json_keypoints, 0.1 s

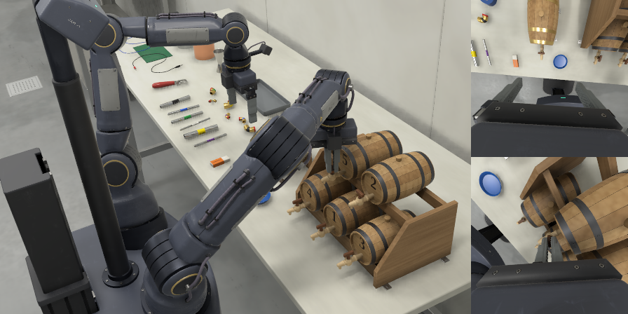R 519 -94 1042, 0 0 -100, 91 -42 0, 6. L 412 170 1118, 0 0 -100, 0 -100 0, 110. Camera -144 -1084 1887, 32 77 -56, 89 -44 -9
{"right": {"points": [519.1, -93.9, 1162.1, 507.7, -88.6, 1042.0, 531.2, -99.6, 1042.1]}, "left": {"points": [412.3, 169.8, 1237.9, 412.1, 104.8, 1117.9, 412.2, 234.8, 1117.9]}}

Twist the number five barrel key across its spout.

{"right": {"points": [519.0, -93.1, 1158.4, 500.3, -92.8, 1038.4, 538.3, -93.5, 1038.5]}, "left": {"points": [412.2, 170.2, 1237.7, 412.1, 105.2, 1117.7, 412.2, 235.2, 1117.7]}}
